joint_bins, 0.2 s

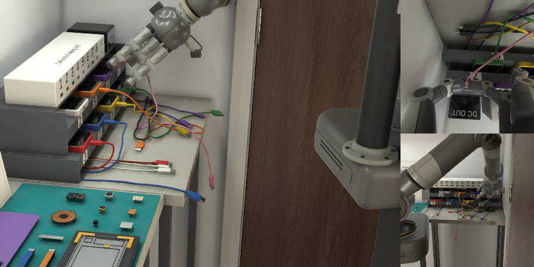R joints 6 47 55 101 -30 12 -117, 578 507 963, 22 70 -68, -96 28 -2, 5, tips 0 -16 159, 30 103 174, 0 12 160, -30 98 175. Torso joints 708. Base. Camera -944 608 1415, 90 -17 -39, -17 -99 4

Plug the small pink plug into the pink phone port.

131 127 130 129 128 129 127 23 128 126 128 128 130 126 128 131 128 128 131 126 128 128 128 128
